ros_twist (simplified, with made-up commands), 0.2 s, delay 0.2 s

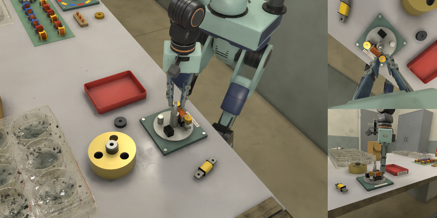R 473 92 88, 0 0 -100, 58 -82 0, 22. Base. Camera 1084 452 755, -59 -39 -71, -59 80 5

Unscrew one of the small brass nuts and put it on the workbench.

twist: {linear: {x: 0.000, y: 0.000, z: 0.000}, angular: {x: -0.01, y: 0.00, z: 2.17}}
gripper: {position: 0.013}
cmd_vel: {linear: {x: 0.000, y: 0.000}, angular: {z: 0.00}}
